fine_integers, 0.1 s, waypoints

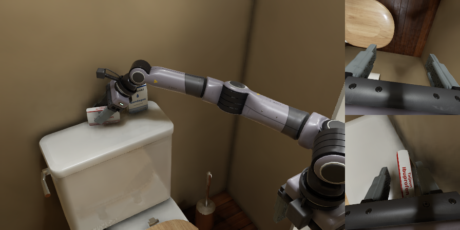R 526 -764 48, 61 -30 -73, -31 -94 13, 50. L 401 -43 246, 0 0 -100, 0 100 0, 94. Camera 774 152 835, -37 -66 -65, -87 49 0
52557,-76388,4799,27029,-3665,10116,5001,40147,-4257,24643,-5,31414,1,9400

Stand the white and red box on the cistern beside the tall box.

52339,-76156,6698,27074,-3547,10152,5001,40142,-4250,24644,-9,31415,5,9400
